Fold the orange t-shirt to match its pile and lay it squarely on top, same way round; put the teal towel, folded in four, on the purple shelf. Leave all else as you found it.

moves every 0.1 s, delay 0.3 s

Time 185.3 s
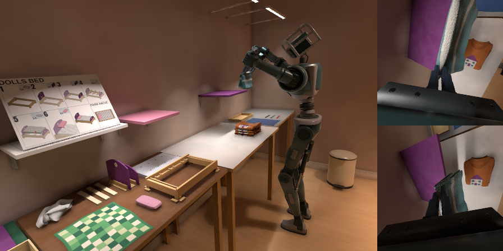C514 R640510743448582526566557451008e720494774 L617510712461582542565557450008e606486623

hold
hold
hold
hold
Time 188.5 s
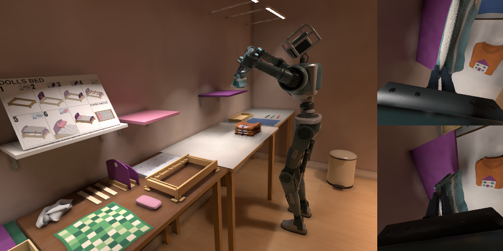C514 R628507754444577530562563454008e718495774 L605507723456577546562563453008e607488629

R478498518503500504500 L478497518503500504500
R478498518503500503500 L478499517503500504500
R478499518503500503500 L478499518502500504500
R478499518503500504500 L478499518502500504500
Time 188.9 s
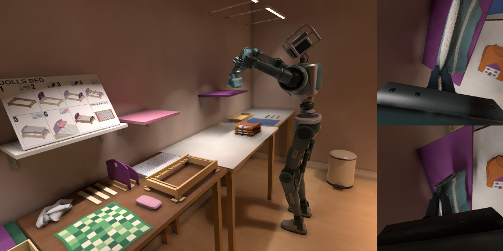C514 R619506762441574532559567455008e714496773 L596506731453574549559567455008e608489633

R478499518502500504500 L477499518503500503500
R477500518502500503500 L476500518503500503500
R476501519502500503500 L475501519502500503500
R475501520502500503500 L474501519502500503500
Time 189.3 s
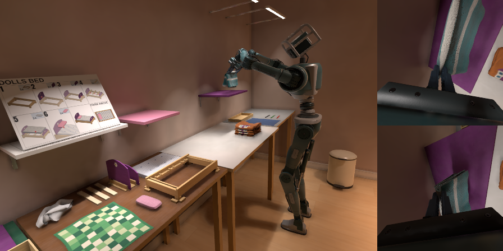C514 R610506769437570535556571457008e710498772 L586506738450570551556571457008e608491639

R475501521502500503500 L475502520503500503500e505504517
R474502520503500503500 L475502520503500503500e507503518
R475503519503501503500 L475502519503500503500
R476503519502501503500 L475503518502500503500
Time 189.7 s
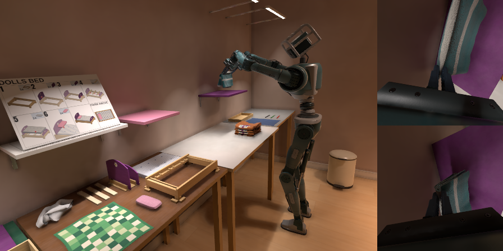C514 R600506778435567536554574459008e704499769 L576507747448567553554574459008e610493646

R477504518502500503500 L477504517502500503500
R479505517502500503500 L478504517502500504500
R482506515503500503500 L481506515503500504500
R484507513502500503500 L483507513
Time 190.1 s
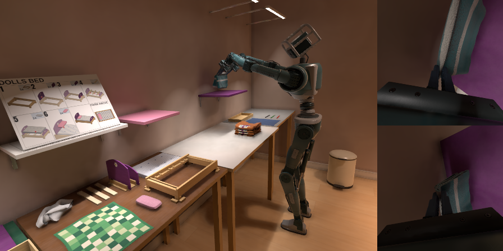C514 R589508786433564538551577461008e696501764 L566508754446564555551577461008e614496655

R486511510502500502500 L486511510502500502500
R489515508 L489515508
R494520505 L493520504
R499522500 L499522501
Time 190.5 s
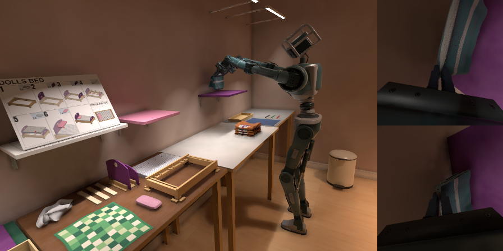C514 R582512791431561539548579463008e691503760 L559512760444561556548579463008e618500663

R509522493499500500500 L509521494500499500500
R518518487499500499500 L517518487
R522517484 L520516484499500499500e482498471
R521516485499500499500 L520516484
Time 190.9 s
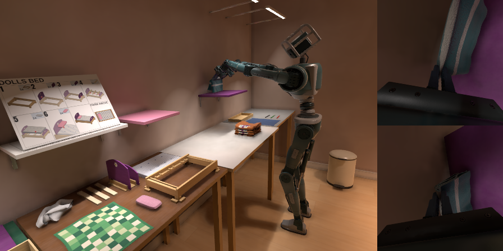C514 R581519792431560540548580463008e690506760 L558519761444560556548580463008e617503663

R519517486498500498500 L519516485499500498500
R519516486 L519516486499500498500
R518516485499500498500 L518516486
R519516486 L519516486499500499500
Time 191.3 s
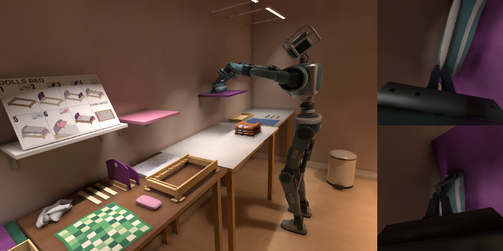C514 R591527785432562539549578462008e701510770 L567527754444562556549578462008e608504650

R518517487499500498500 L518517486498500498500
R518519487498500498500 L518518486498500498500
R517519487498500497500 L517519487498500498500
R517519487498500497500 L517519487498500498500e496501490
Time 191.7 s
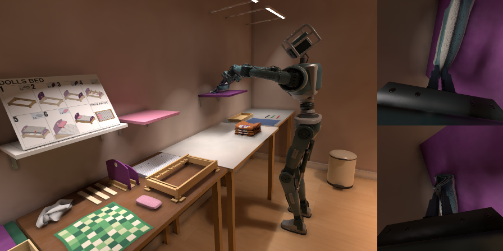C514 R598534779433564538551577461008e707513774 L574534748446564555551577461008e605505643

R518518487498500497500 L517518487498500497500
R518517487498500498500 L517517487
R515515489498500498500 L515515489498500498500
R511511492 L511510492
